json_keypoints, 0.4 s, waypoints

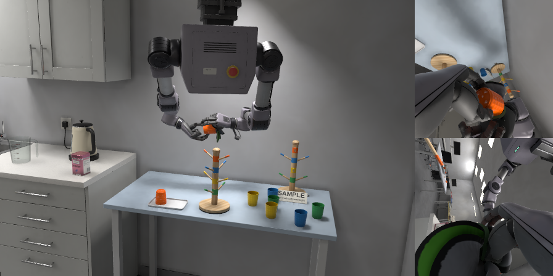R 515 -21 1177, 37 87 -31, -66 48 57, 52, tips 14 15 124, 24 82 125, 5 82 125, -11 40 66, -27 38 59. L 541 -26 1153, -20 -95 25, 23 20 95, 42, tips 12 -18 125, 23 -74 125, 5 -76 125, -12 -43 56, -28 -40 50. Base. Camera -1498 201 1568, 97 -11 -22, -11 -99 3
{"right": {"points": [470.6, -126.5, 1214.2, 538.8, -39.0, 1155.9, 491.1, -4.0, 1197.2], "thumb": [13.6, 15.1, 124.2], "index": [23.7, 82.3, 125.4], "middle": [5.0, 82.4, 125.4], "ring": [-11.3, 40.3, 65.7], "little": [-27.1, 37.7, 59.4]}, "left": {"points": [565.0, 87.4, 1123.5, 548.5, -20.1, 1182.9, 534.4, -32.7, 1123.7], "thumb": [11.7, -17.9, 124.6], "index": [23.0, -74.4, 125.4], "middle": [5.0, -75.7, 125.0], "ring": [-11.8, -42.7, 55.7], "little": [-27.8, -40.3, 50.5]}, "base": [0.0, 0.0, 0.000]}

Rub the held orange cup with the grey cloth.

{"right": {"points": [468.5, -120.2, 1225.7, 536.9, -32.3, 1167.6, 488.0, 2.9, 1210.4], "thumb": [16.0, 13.0, 124.4], "index": [23.8, 81.9, 125.3], "middle": [5.0, 83.1, 125.5], "ring": [-11.7, 40.6, 65.3], "little": [-26.7, 37.7, 58.8]}, "left": {"points": [564.1, 82.9, 1125.2, 546.1, -25.5, 1178.8, 535.2, -35.6, 1133.7], "thumb": [16.5, -49.6, 116.4], "index": [22.1, -58.9, 121.6], "middle": [5.0, -59.1, 120.3], "ring": [-11.7, -42.8, 55.6], "little": [-27.4, -39.6, 50.9]}}
